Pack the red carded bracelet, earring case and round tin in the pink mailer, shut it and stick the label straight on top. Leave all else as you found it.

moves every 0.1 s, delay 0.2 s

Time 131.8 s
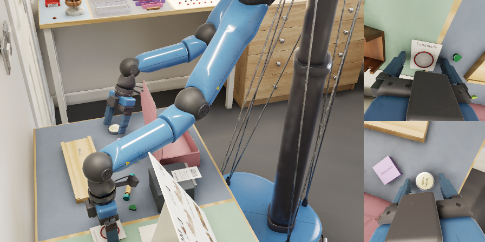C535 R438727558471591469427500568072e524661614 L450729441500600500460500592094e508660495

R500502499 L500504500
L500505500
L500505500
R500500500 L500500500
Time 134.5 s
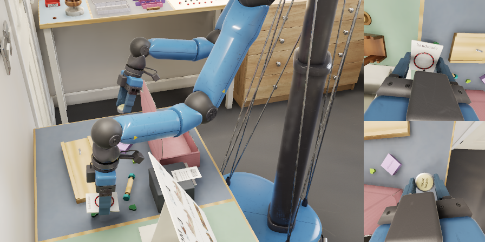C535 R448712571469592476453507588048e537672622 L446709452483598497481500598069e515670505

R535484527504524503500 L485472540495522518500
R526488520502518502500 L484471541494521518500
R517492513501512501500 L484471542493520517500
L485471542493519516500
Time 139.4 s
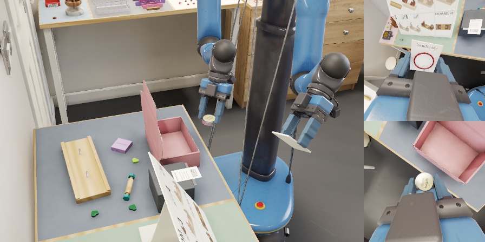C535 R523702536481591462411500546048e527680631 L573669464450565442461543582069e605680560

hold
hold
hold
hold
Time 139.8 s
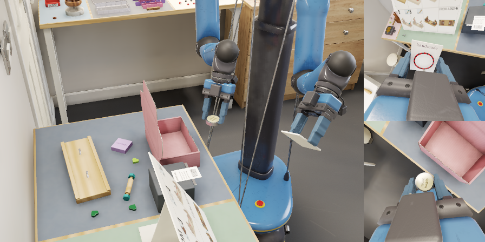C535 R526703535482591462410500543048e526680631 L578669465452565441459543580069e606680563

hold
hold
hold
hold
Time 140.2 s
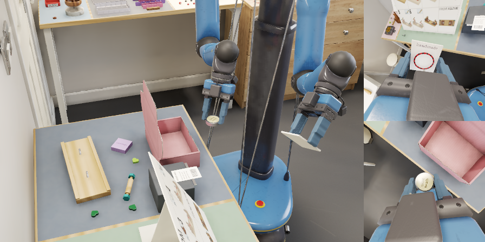C535 R526703535482591462410500543048e526680631 L578669465452565441459543580069e606680563

hold
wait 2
R490501501501505500500
R479502502501511499500
R465503503501519498500
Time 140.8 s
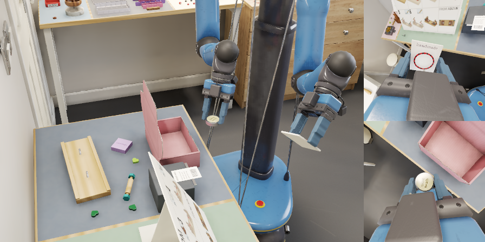C535 R526703535482591462410500543048e526680631 L578669465452565441459543580069e606680563

R454505503502525499500
R449505503502527500500
R448504504501528501500
R448505504499528502500
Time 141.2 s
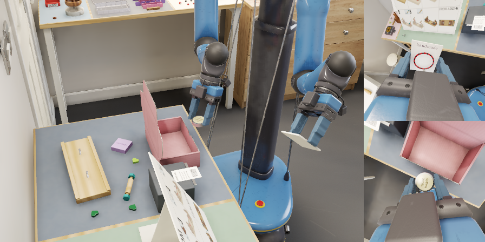C535 R514704536476592468421501562048e523680628 L578669465452565441459543580069e606680563

R450507504499527502500
R460518503499521502500
R473531501499514502500
R485539500
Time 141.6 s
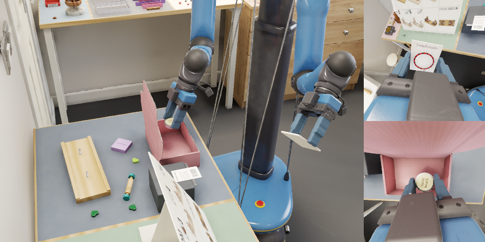C535 R488707538463592484459500591048e518678623 L578669465452565441459543580069e606680563

R493540499 L498501502
R496530499 L489505508503500498500
R497517499499500500510 L478511515505500496500
R498507500499500500509 L467515521507500494500
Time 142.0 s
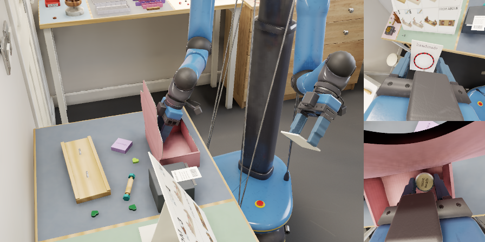C535 R479723538460591488471499596048e517678623 L577670465452565441459543580069e606680563

R500501501 L461518526509500493500
R502489501 L459519527510500493500
R504475501 L460519527510501493500
R506461501 L461519527510501492500
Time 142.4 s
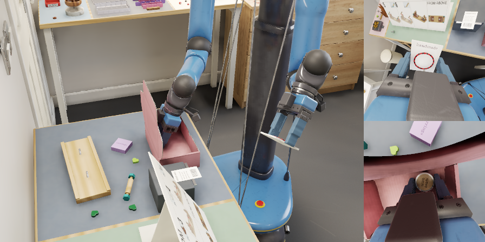C535 R478728538459591488471500596057e516678624 L564676474458575448462538584069e602681566

R508452501499501499520 L460519527510500492500
R510448500494503496500 L459519527509500493500
R512448498488505492500 L460518527509500493500
R513447497483507490500 L460518528510500493500
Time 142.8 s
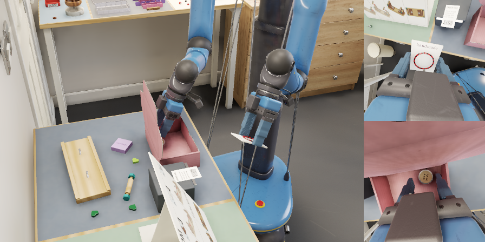C535 R481712538460591487472502596057e517677623 L546685486468586460466529590069e595681567

R512447495481508489500 L460518528510500493500
R506447493481507488500 L460518528510501493500
R499446490481506487500 L460518527509501493500
R490448486482504487500 L460518527509500493500
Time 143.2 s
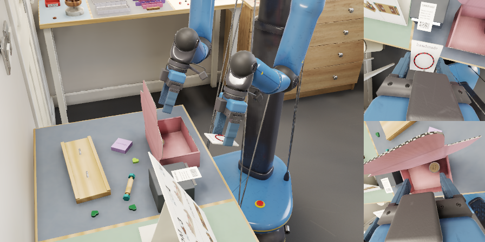C535 R486688537470590468483528594077e516677622 L528694498479594473469520593069e586679566

R481453485485503487500 L460518527510500493500
R470462484490502488500 L460518527510500493500
R462474483494500488500 L461519526509500493500
R457493486500500489500 L466525522508500494500
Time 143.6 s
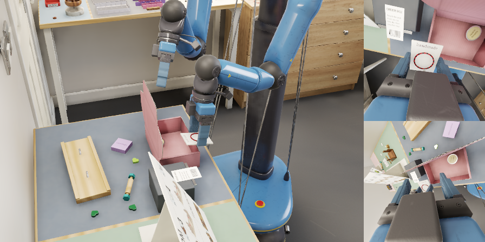C535 R484668532483584448495552585077e509674616 L512701509489598485470511595069e574674564

R455512490506501490500 L473534517506500496500
R460528496510503492500 L484541509503500499500
R468539501513504493500 L494543502
R476546505515505494500 L499533499
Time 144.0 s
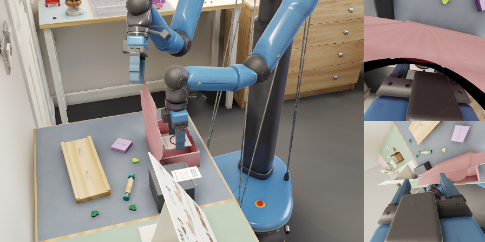C535 R464662525499584446508554584077e495665608 L495714520500600499471501596069e562668562

R481550508515506495500 L501520499500500501510
R487552511515507496500 L501509499500500500508
R492553513516508496500 L500501499
R495553514515508497500 L501490500
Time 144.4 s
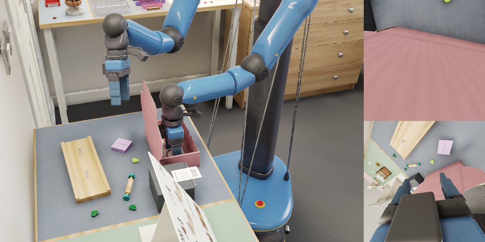C535 R452681527505594465519533592077e489661607 L493729521500600500471500596069e561667562

R496552514514507497500 L502480500
R498550513513507497500 L502467500
R498545510510505498500 L505459500500502501460
R499536505505503499500 L513464498499508504460
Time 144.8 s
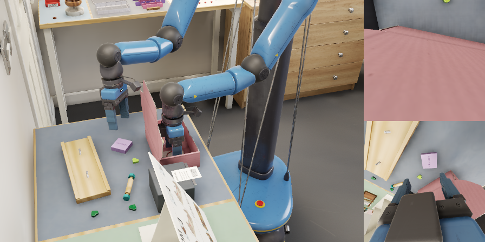C535 R449705533508599488531509594077e488660606 L493725521500600500471500596077e562667562

R500526502 L523474495498515508471
R501513500 L530485492496521510500
L535493490494525512500
L536497489493526512500
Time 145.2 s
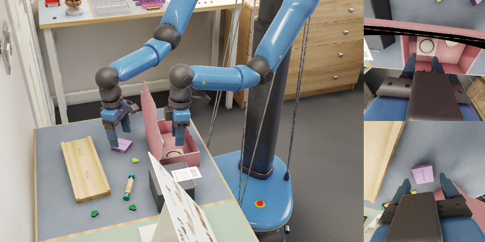C535 R448722535511599497537499593077e487658603 L499710520493600499483500599037e567671563

L533498490493524511500
L519499494495515507500
L506500498
hold
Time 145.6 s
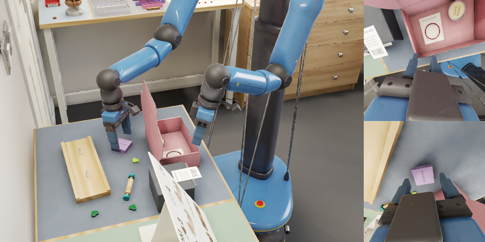C535 R448723535510599496537500593077e487658604 L512707516476597495516509598034e584679569

hold
L515499496495510505500
L531497491490521510500
L537496489488524511500
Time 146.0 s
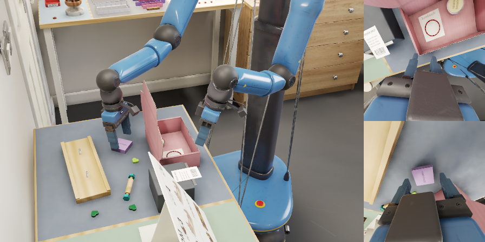C535 R448723535510599496537500593077e487658604 L515707515472596494524513596034e586679569

L534496490488523511500
L526497492489518509500
L517498495492512506500
L508499498496506502500
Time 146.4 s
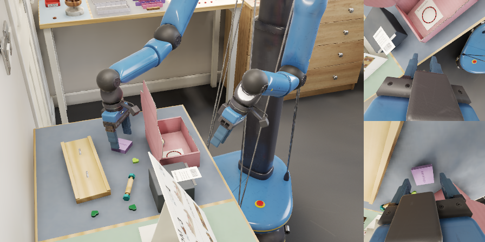C535 R449723535510599496537500593077e487658604 L530706510454588492550534580034e598683577

L502500499
hold
hold
hold
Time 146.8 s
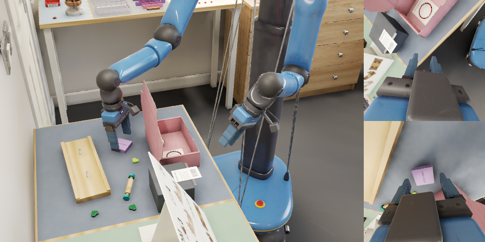C535 R448723535510599496537500593077e487658604 L534705509449585491557542571034e601683580

hold
R500506500
R500512499
R501514499
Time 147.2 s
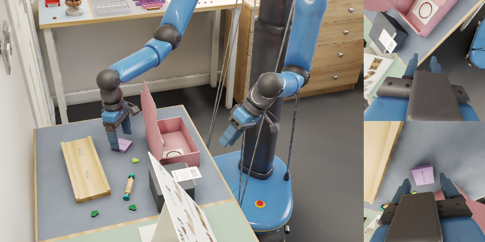C535 R448723535510599496537500593077e487658604 L534706509449585491557542571034e601683579

R501513499500499500460
R501508499500499500460
R500502500500500501460
hold
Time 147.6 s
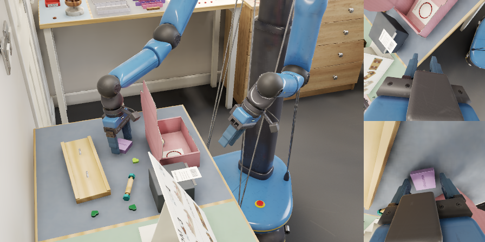C535 R448728535510599497536500593077e486657602 L534706509449585491557542571034e601683579

R501500500500500500460
R501500500500500500460
R500498500500500500490
R500489500500500500490
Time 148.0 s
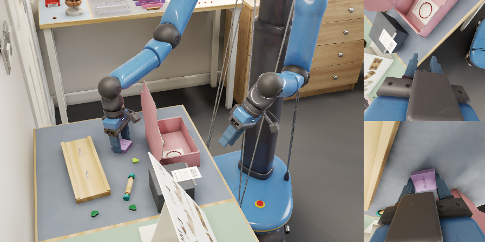C535 R448730535509599497536500593054e486657602 L534706509449585491557542571034e601683579

R499479502499499499490
R497473513495494497500
R494470525492489495500
R493477538489484495500
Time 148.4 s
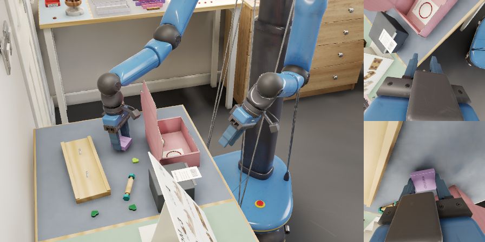C535 R448726535510599496536500593053e487658603 L534706509449585491557542571034e601683579

R494486546487481496500
R502491549488480500500
R510491548490480505500
R520492544493481510500
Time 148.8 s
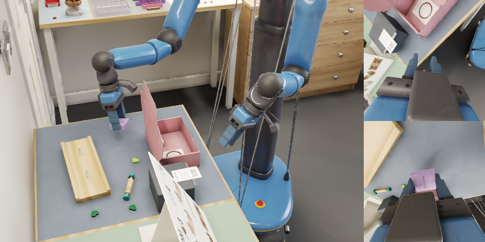C535 R446715550518597483514515598053e488669619 L534706509449585491557542571034e601683579

R527493540495481514500
R535493532498480518500
R541493523500479520500
R544493509501477521500
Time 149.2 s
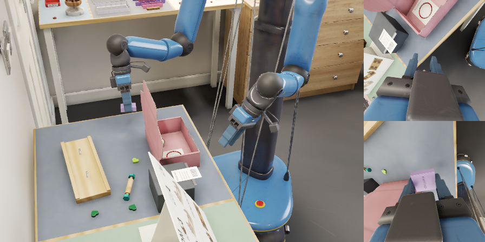C535 R454711570510596475482526595053e502680637 L534706509449585491557542571034e601683579

R545493495503476520500
R542493480503476517500
R536493471502477513500
R527494472501482508500
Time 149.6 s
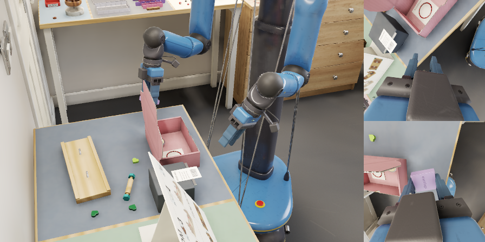C535 R473708574488596477444513582053e518684650 L534705509449585491557542571034e601683579

R517496479501488505500
R508498489501494502500
hold
hold
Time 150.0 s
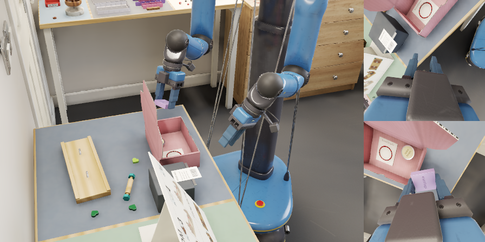C535 R485705563480595475423500564053e519684647 L534706509449585491557542571034e601683579

R500500501499500500500
hold
hold
L500499500
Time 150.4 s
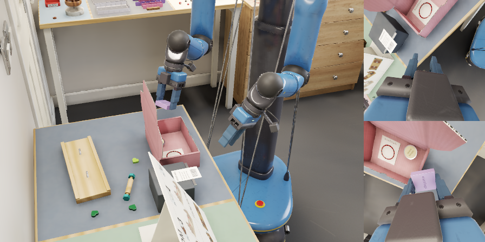C535 R486705562480595474422500562053e519683646 L534705509449585491557542571034e601683579

R500495500e500496499 L500495500e501496501
R500488500e500488499 L500488500e501489501
R500481500e500482499 L500481500e501482501
R501476500e500479498 L500476501e500480500
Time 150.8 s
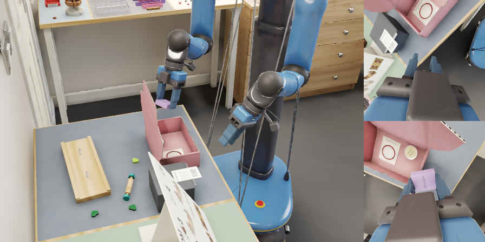C535 R486704562480595474422500562053e519683646 L534705509449585491557542571034e601683579

R501475500e499479498 L500475501e500479500
R500477500e500479499 L500478500e500480500
R500479500e500480499 L500479500e500480500
R500481500e500480500 L500480500e500481501
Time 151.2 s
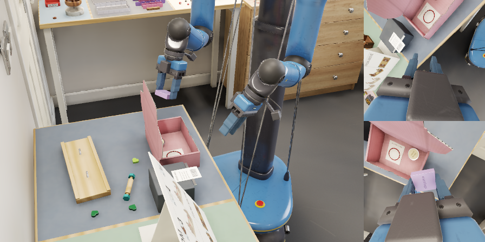C535 R486693562480595474422500562053e519674646 L534693509449585490557542571034e601674579

R500481500e500480500 L500481500e501480501
R500481501e500480500 L500481500e501480501
R500484501e501480502 L501484500e501480502
R500491500e501485502 L500491500e502486503
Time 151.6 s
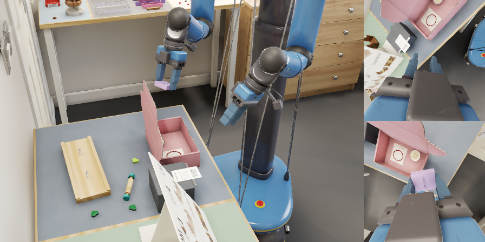C535 R486684562480595474422500562053e519665646 L534684509449585490557542571034e601665579

hold
L500500500
hold
hold
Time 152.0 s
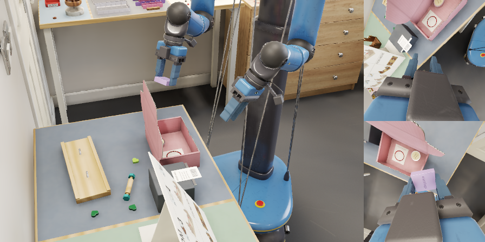C535 R486681562480595474422500562053e519659646 L534681509449585491557542571034e601659580

hold
B501503497
B502511489
B504521477
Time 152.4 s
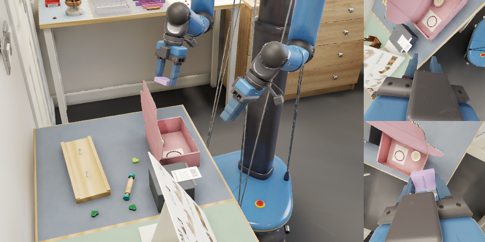C535 R486681562480595474422500562053e519659646 L534681509449585491557542571034e601659579

L502500498500500501500 B507530467
B510539458
B512547449
B514553442
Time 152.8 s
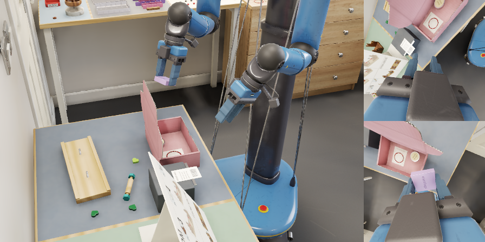C535 R486681562478594476427501569053e525659643 L530681505448585494562543566034e603659572

R500500499 B515557436
B516559434
B516560433
B516559434
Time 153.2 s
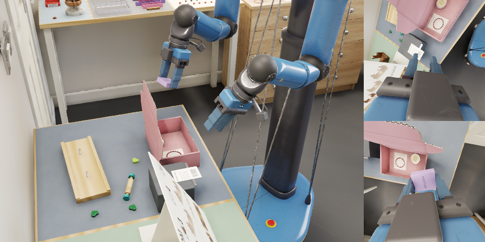C535 R488681559474594480439500579053e541659633 L522681496447585503572543555034e604659548

B515556437
B514552442
B512547449
B509539457
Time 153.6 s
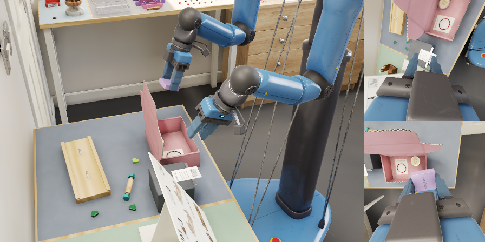C535 R489681556470595486459500591053e555659618 L508681486449585515582542538034e601659522

B507530466
R500499503500500500500 B505520477
B502510489
R500500503
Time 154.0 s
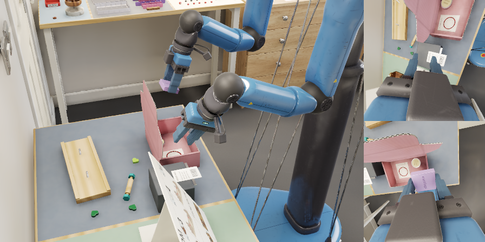C535 R489681553469595490470500595053e563659606 L500681482452585521586542527034e595659505

L500499503
hold
hold
hold
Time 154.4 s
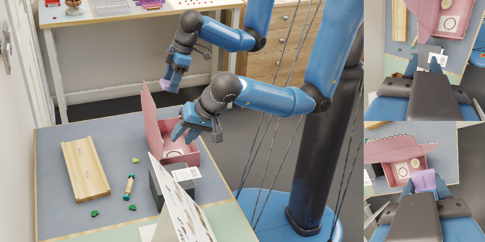C535 R489681554469595490471500596053e564659604 L499681483452585521587542526034e594659503

hold
hold
hold
hold
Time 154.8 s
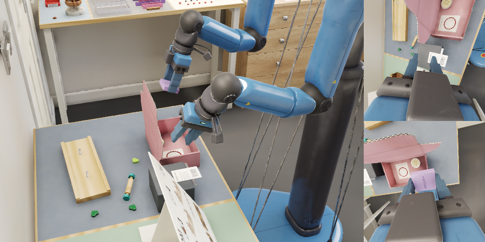C535 R489681554469595491471500596053e564659604 L499681482452585522587542526034e594659503

hold
hold
hold
hold
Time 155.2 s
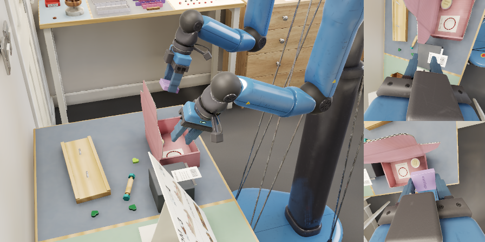C535 R489681554469595490471500596053e564659604 L499681483452585521587542526034e594659503

hold
R502509496501500496500 L495505499502500494500
R503521491503500491500 L490512497504500487500
R503533486505500486500 L484518495506500481500
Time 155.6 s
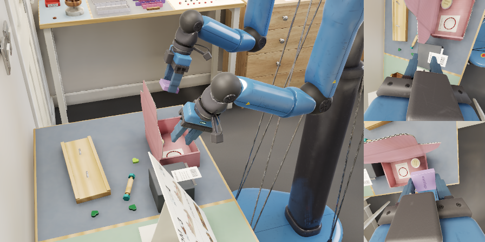C535 R489681554470595491471500596053e564659604 L499682482453586522587541526034e594659503

R504541481505500482500 L481521493507500477500
R505544480505500481500 L483518493506500479500
R506544482505500482500 L488512496504500484500
R506544487504499487500 L495505499502500492500
